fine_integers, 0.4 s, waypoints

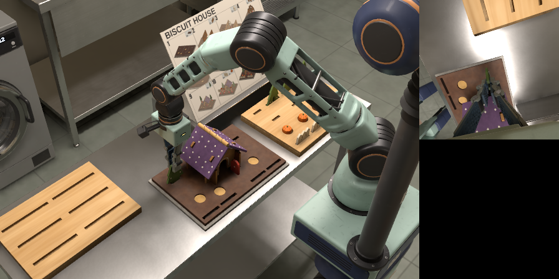R 507 172 95, 1 -1 -100, 100 -3 1, 7. Base. Camera -288 825 1196, 50 -51 -70, -71 -71 0
50741,17245,9540,22420,21791,-11,696,0,0,0

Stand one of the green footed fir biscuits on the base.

50725,17273,8625,22418,21793,-2,800,4,10,0
